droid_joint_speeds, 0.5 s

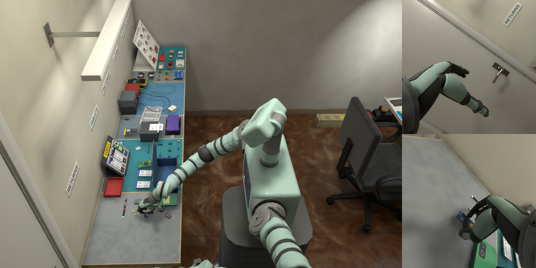R joints 38 26 -50 78 34 -74 80, 531 -128 30, 0 0 -100, 100 -7 0, 7, tips 15 25 90, 15 51 92, 6 37 54. L joints 44 124 -58 135 6 -26 112, 424 396 395, 56 5 -82, -82 17 -55, 81, tips 13 10 103, 18 -89 104, 3 -89 105. Torso joints 365. Base. Camera 260 875 1450, 0 -75 -66, -100 1 0

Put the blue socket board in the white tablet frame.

[-0.10, 0.10, 0.07, 0.34, 0.07, -0.25, 0.08, 1.00, 0.000, 0.000, 0.000, 0.000, 0.000, 0.000, 0.000, 0.002, -0.003, 0.00, 0.00, 0.00, 0.00, 0.00, 0.00, 0.00, 0.00, 0.000, 0.000, 0.000, 0.000, 0.000, 0.000, 0.000, 0.000, 0.000, 0.000, 0.000, 0.000, 0.000]
